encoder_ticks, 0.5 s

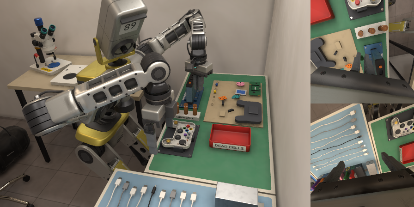R joints 158 60 -131 105 -56 103 -143, 354 -317 247, 0 0 -100, 0 100 0, 110. L joints 122 50 -103 127 -67 88 -36, 324 167 127, 0 1 -100, -94 34 0, 11. Torso joints 278. Base. Camera 607 -848 738, -37 75 -54, 92 39 -9
3847,2728,559,3240,1411,3225,424,110,3437,2616,879,3490,1291,3052,1638,11,278,0,0,2048

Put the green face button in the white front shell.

3848,2728,559,3240,1411,3225,424,110,3381,2306,928,3402,1288,2963,1582,8,278,0,0,2048
